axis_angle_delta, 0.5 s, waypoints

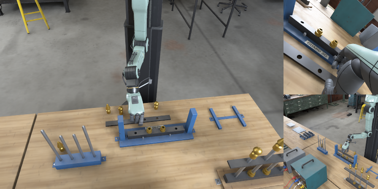R 500 53 15, 5 1 -100, 96 27 5, 20, tips 22 29 128, 23 84 130, 8 52 88, -13 49 78. Camera 1143 149 881, -69 -9 -72, -13 99 1

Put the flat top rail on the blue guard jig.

position: -0.4 -0.1 -1.6; rotation: -0.42 0.87 -0.26 1.4; gripper: 2.0; thumb: 0.0 0.0 0.1; index: 0.0 0.0 0.1; middle: 0.0 0.0 0.1; ring: 0.0 0.0 0.1
